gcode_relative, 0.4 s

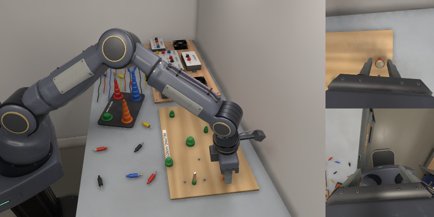R 304 54 324, 0 0 -100, 0 -100 0, 110. L 396 684 45, 6 12 -99, 89 -47 0, 43. Base. Camera 711 338 671, -70 32 -64, 44 90 -3

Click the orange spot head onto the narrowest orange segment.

T2 G91 G1 X-0.1 Y0.3 Z-0.4 A-0.1 B0.1 C0.0 S3.3
